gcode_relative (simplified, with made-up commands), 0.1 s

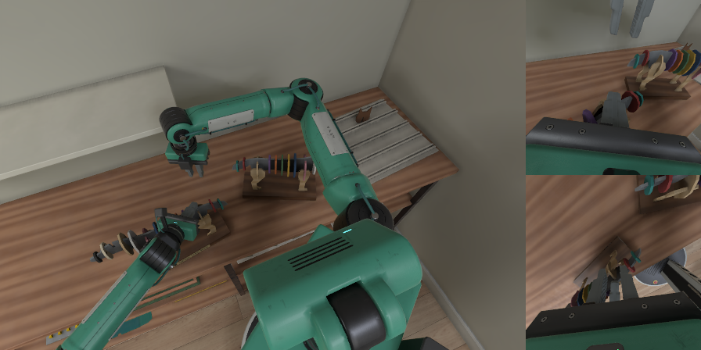R 569 -184 293, 0 2 -100, -86 -51 -1, 22. L 538 -110 213, 32 -85 -41, -93 -36 2, 0. Base. Camera 102 73 994, 34 -43 -83, -82 -57 -4

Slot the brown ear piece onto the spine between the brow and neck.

T1 G91 G1 X-8.5 Y-22.3 Z-2.6 A0.3 B0.0 C-2.5 S21.7
T2 G91 G1 X-0.1 Y-0.4 Z0.0 A0.0 B0.0 C0.0 S0.5
